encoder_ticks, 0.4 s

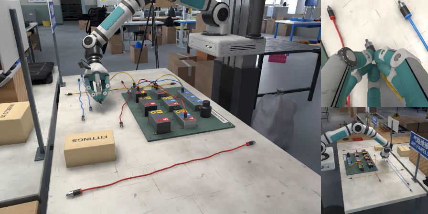R joints -6 64 68 51 55 65, 728 226 64, 2 64 -77, -3 -77 -64, 9, tips 0 -12 148, 11 -3 147, 7 10 148, -8 10 148, -11 -4 147. Torso joints 728. Base. Camera 818 1245 437, -31 -87 -39, -94 34 0
1985,2772,2817,2625,2675,2788,9,0,-12,148,11,-3,147,7,10,148,-8,10,148,-11,-4,147,728,0,0,2048

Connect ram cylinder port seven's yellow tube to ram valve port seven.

1983,2745,2834,2611,2674,2795,0,0,-11,147,10,-3,147,3,6,145,-2,6,144,-10,-3,147,728,0,0,2048
